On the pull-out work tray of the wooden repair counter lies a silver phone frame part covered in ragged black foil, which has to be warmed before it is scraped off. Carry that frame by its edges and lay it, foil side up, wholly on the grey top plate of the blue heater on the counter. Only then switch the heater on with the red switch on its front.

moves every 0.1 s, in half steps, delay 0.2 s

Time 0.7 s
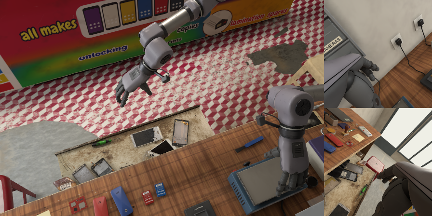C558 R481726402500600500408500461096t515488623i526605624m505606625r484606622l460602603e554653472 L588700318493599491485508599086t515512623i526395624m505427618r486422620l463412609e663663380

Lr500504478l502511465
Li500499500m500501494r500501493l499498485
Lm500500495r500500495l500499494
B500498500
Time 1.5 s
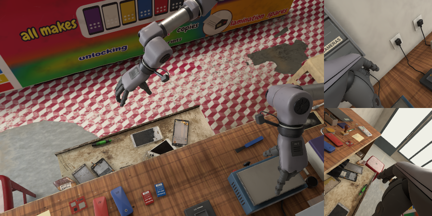C558 R480726403500600500408500461096t515488623i526605624m505606625r484606622l460602603e554653473 L587700320493599491485508599071t515512623i526395625m505457574r489460567l473462560e662663381

B508457500
B510450501
B511444501
B511440500
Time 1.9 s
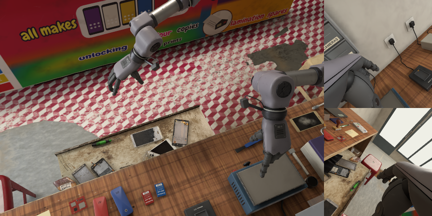C558 R471726417500600500408500461096t515488623i526605624m505606625r484606622l460602603e545653486 L578700334493599491485508599071t515512623i526395625m505457574r489460566l473462560e654663394

B512436500
B513433501
B513432501
B513431501
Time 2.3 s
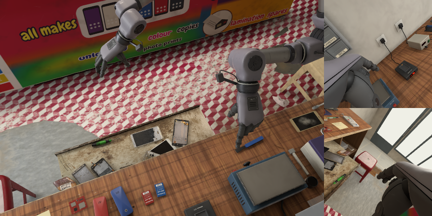C558 R455726440500600500408500461096t515488623i526605624m505606625r484606622l460602603e531653508 L563700357493599491485508599071t515512623i526395625m505457574r489460566l473462560e640663416

B512433500
B511437500
B511441500
B511446501
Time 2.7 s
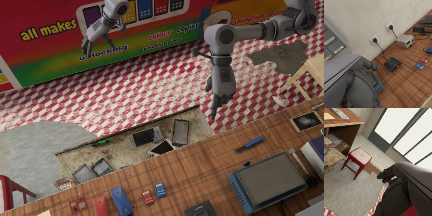C558 R439726465500600500408500461096t515488623i526605624m505606625r484606622l460602603e514653533 L546700382493599491485508599071t515512623i526395625m505457574r489460566l473462560e623663441

B510451501
B507459500
B506466500
B505474500
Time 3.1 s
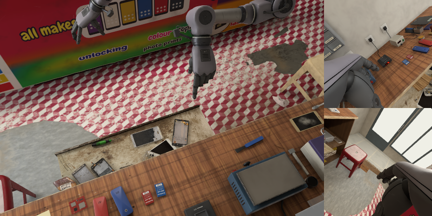C558 R426726485500600500408500461096t515488623i526605624m505606625r484606622l460602603e500653553 L533700402493599491484508598071t515512623i526395625m505457574r489460566l473462560e609663462

B503483500
B501492500
hold
hold
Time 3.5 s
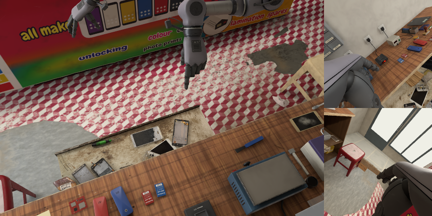C558 R420726493500600500408500461096t515488623i526605624m505606625r484606622l460602603e493653564 L528700411493599491484508598071t515512623i526395625m505457574r489460566l473462560e603663472

hold
hold
hold
hold
R500504500 L500504500
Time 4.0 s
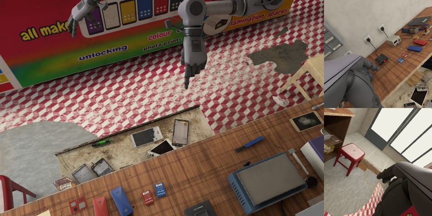C558 R420726493500600500408500461096t515488623i526605624m505606625r484606622l460602603e493653564 L528700410493599491484508598071t515512623i526395625m505457574r489460566l473462560e602663472

R500512500e500512500 L500512500e500512500
R500522500e502526499 L500522500e500524500
R501532502e503536501 L500530500e501532497
R500540500e500538500 L500538500e500538500
R500550500e496538500 L500550500e498544505
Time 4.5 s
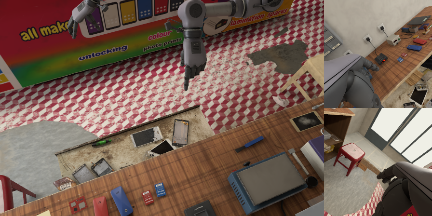C558 R420729493500600500408500461096t515488623i526605624m505606625r484606622l460602603e493656564 L528703410493599491484508598071t515512623i526395625m505457574r489460566l473462560e602666473

R500550500e493538499 L500552500e498544505
R498542501e497538499 L500544500e499542503
R499540498e500540500 L500540500e500540500
R500542500e500542500 L500540500e500542500
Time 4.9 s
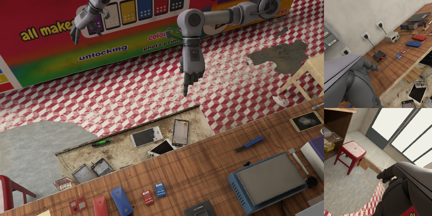C558 R420739493500600500408500461096t515488623i526605624m505606625r484606622l460602603e492664564 L528713410493599491484508598071t515512623i526395625m505457574r489460566l473462560e602675473

R500542500e500542500 L500542500e500542500
R500540500e500540500 L500540500e500540500
R500538500e500540500 L500538500e500540500
R500538500e500540500 L500538500e500540500
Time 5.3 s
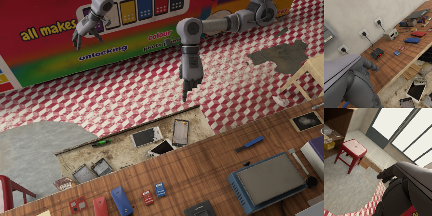C558 R420748493500600500408500461096t515488623i526605624m505606625r484606622l460602603e492673564 L528722410493599491484508598071t515512623i526395625m505457574r489460566l473462560e602684473

R500540500e500540500 L500540500e500540500
R500538500e500540500 L500538500e500540500
R500540500e500540500 L500540500e500540500
R500542500e500540500 L500540500e500540500
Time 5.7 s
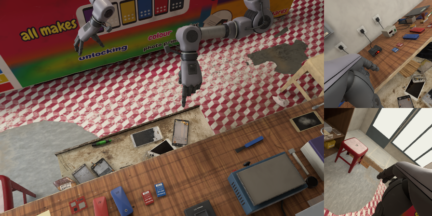C558 R420757493500600500408500461096t515488623i526605624m505606625r484606622l460602603e492682564 L528731410493599491484508598071t515512623i526395625m505457574r489460566l473462560e602692473

R500540500e500540500 L500540500e500540500
R500538500e500540500 L500540500e500540500
R500536500e502540499 L500536500e502538499
R500540500e500540500 L500540500e500540500
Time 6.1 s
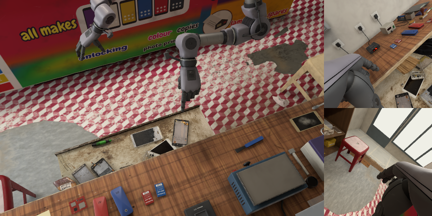C558 R420766493500600500408500461096t515488623i526605624m505606625r484606622l460602603e492690564 L528740410493599491484508598071t515512623i526395625m505457574r489460566l473462560e602701473

R500540500e500540500 L500540500e500540500
R500538500e500540500 L500540500e500540500
R500536500e503540501 L500534500e501538497
R500530500e507544501 L500528500e502536495
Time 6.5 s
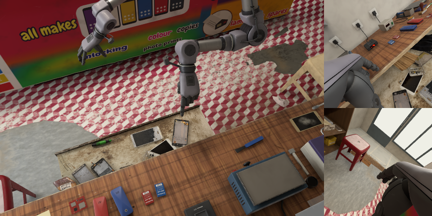C558 R420774493500600500408500461096t515488623i526605624m505606625r484606622l460602603e492699564 L528748410493599491484508598071t515512623i526395625m505457574r489460566l473462560e602710473

R500518500e507534501 L500520500e502528495
R500508500e503516501 Le501512497
R499502498
hold
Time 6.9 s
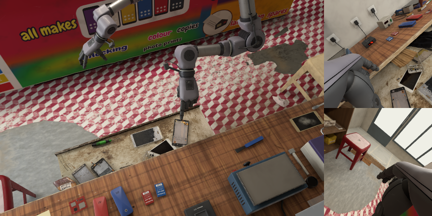C558 R420781493500600500408500461096t515488623i526605624m505606625r484606622l460602603e493708564 L528755411493599491484508598071t515512623i526395625m505457574r489460566l473462560e602717473

hold
hold
L497510499500498504500t500499500i500502500
L493520499499496512500t500496501i499505501
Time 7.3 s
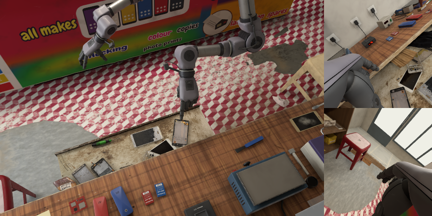C558 R420781493500600500408500461096t515488623i526605624m505606625r484606622l460602603e493708564 L528755410493599491484508598071t515512623i526395625m505457574r489460566l473462560e602718472

L487530500497492517500t500496501i499505501
L483540497498490523500t500495501i500504501
L479546497498488528500t500489502i499509502m500500499r500500499l500500499
L479552497497486530500t500497500i500501500m500500501r500501500
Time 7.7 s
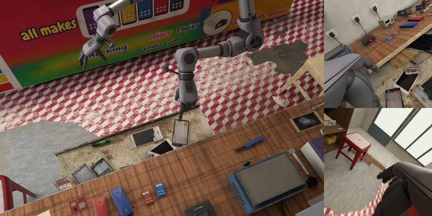C558 R420781493500600500408500461096t515488623i526605624m505606625r484606622l460602603e493708564 L525760410484598490479507598065t515509624i525400626m505457574r489460566l473462560e602719475

L477556498498486532500t500493501i500506501m500499500r500500499
L476558496496486533500t500485501i499514501m500500497r500500498l500500498
L476554496496486531500t500503499i500498499m500500501r500499500l500500501
L477554498497486530500t500507499m500500501r500500501l500500501
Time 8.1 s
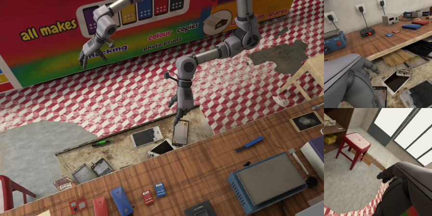C558 R420781493500600500408500461096t515488623i526605624m505606625r484606622l460602603e493708564 L520771409464592486469502595055t515501625i525406627m505456574r489460565l473462559e601721481

L479548499497488526500m500500502
L484540499498490523500
L488528499499494516500
L493520499499496512500
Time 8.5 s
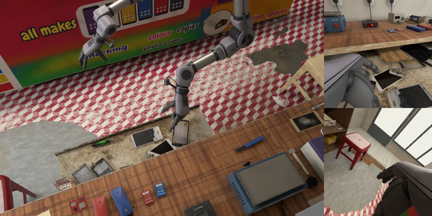C558 R420781493500600500408500461096t515488623i526605624m505606625r484606622l460602603e493708564 L514782409447582479459497591060t515505624i525403626m505456574r489460566l473462560e596724486

hold
L500504500
hold
hold
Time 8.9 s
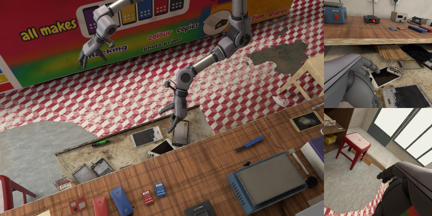C558 R420781493500600500408500461096t515488623i526605624m505606625r484606622l460602603e493708564 L512785408441578478457494590061t515505624i525402625m505456574r489460566l473462560e594725487

L486506494
L469516487500498500500
L452526480
L441534476
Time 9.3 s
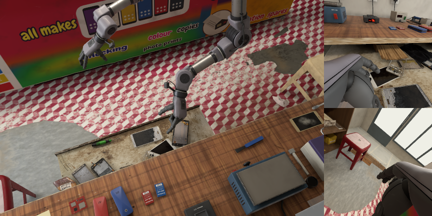C558 R420781493500600500408500461096t515488623i526605624m505606625r484606622l460602603e493708564 L510786407441578477457494590061t515505624i525402625m505456574r489460566l473462560e592725487

L439536472
L443534475
L457528481
L471524488
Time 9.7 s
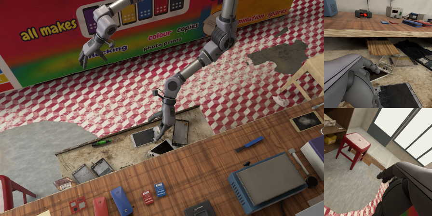C558 R420781493500600500408500461096t515488623i526605624m505606625r484606622l460602603e493708564 L498794402441578477457494590061t515505624i525402625m505456574r489460566l473462560e576727484

L483526493
L491528496
L497526499
L500524500
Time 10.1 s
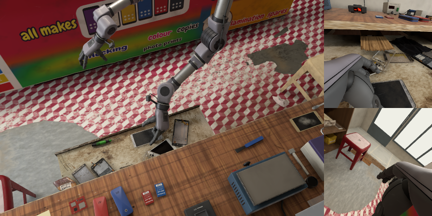C558 R420781493500600500408500461096t515488623i526605624m505606625r484606622l460602603e493708564 L492800399441578477457494590061t515505624i525402625m505456574r489460566l473462560e564725480

L500516500
hold
hold
hold
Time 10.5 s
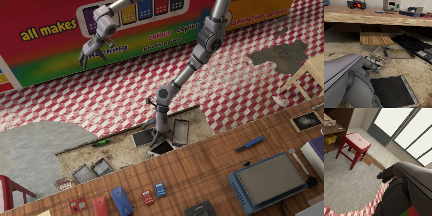C558 R420781493500600500408500461096t515488623i526605624m505606625r484606622l460602603e493708564 L491804399441578477457494590061t515505624i525402625m505456574r489460566l473462560e560724479

hold
Lt500498500i500503500
Lt500495500i499506500
hold
Lt500496500i500506500
Lt500496500i500506500
Lt500495500i500506500
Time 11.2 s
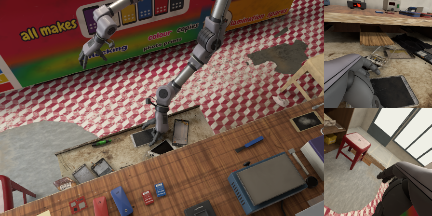C558 R420781493500600500408500461096t515488623i526605624m505606625r484606622l460602603e493708564 L491804399442578477457494590054t515501625i525408625m505456574r489460566l473462560e560724479

Li500506500
Lt500496500i500506500
Lt500496500
Lt500493500i500507500m500500498r500500498l500500498
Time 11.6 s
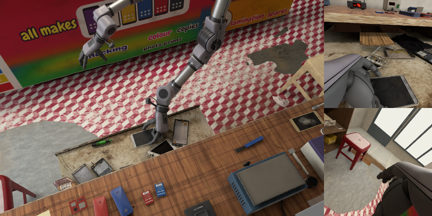C558 R420781493500600500408500461096t515488623i526605624m505606625r484606622l460602603e493708564 L491804399441578477457494590047t515497624i524414625m505456574r489460566l473462560e560724479

Lt500492500i500507500m500500497
Lt500491500i500508500m500500497r500500497l500500497
Lt499491500i499508499m500500497
Lt499492500i499508499m500500497r500499498l500499498
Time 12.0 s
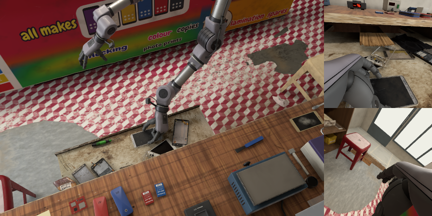C558 R420781493500600500408500461096t515488623i526605624m505606625r484606622l460602603e493708564 L491803399441578477457494590039t516492624i524419625m505456573r489460564l473462558e560724479

Lt499491500i499510499m500500497r500499498l500499498
Lt499489500i499511499m500500497r500499498
Lt500488499i499512498r500499498l500499498
hold
Lt500486499i499514498m500500498r500499498
Lt500484499i499515498r500500498l500500499
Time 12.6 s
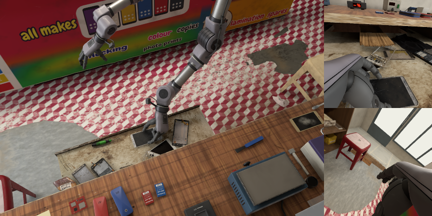C558 R420781493500600500408500461096t515488623i526605624m505606625r484606622l460602603e493708564 L491803399441578477457494590037t516490625i523421626m505456567r488458560l473461554e560724479

Lt500483498i499517497m500499498r500500498
L501500502
L501490502t500481498i498519497m500499499r500499498l500499499
L501480502t500480497i498520496m500500499l500499498
L500472500
L502470499
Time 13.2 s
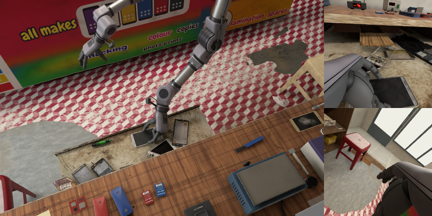C558 R420781493500600500408500461096t515488623i526605624m505606625r484606622l460602603e493708564 L491802399441578477457494590037t514490625i523421626m505455565r488458557l472461553e561724479

L502464495
L507454492500502500500
L509436487498506501500t503480498m500500499r500500499
L514422484500508500500
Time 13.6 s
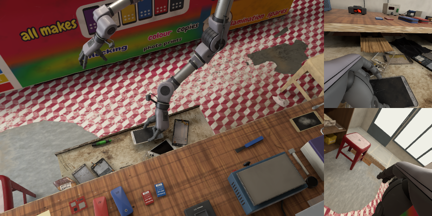C558 R420781493500600500408500461096t515488623i526605624m505606625r484606622l460602603e493708564 L492796399442578477457494590037t513490624i523421626m505455564r488457556l472460551e566725480

L515408481500508500500
L516400478500508500500
L518396473500510500500
L522400469500512500500
